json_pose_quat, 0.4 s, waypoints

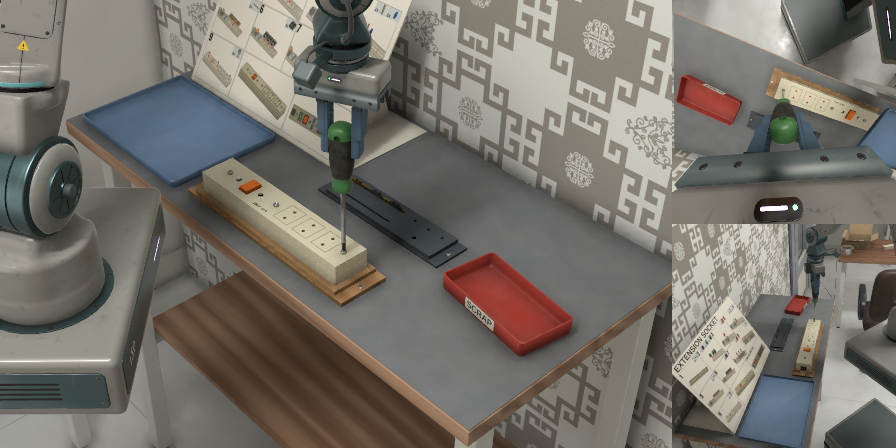R 424 156 225, -1 1 -100, -92 39 1, 31. Base. Camera 434 -976 951, -1 80 -60, 100 1 -1
{"arm": {"position": [0.424, 0.156, 0.225], "rotation": [0.002, 0.554, -0.833, -0.006], "gripper": 0.031}, "base": [0.000, 0.000, 0.000]}

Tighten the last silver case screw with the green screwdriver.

{"arm": {"position": [0.425, 0.154, 0.230], "rotation": [0.001, 0.844, -0.537, -0.006], "gripper": 0.022}}
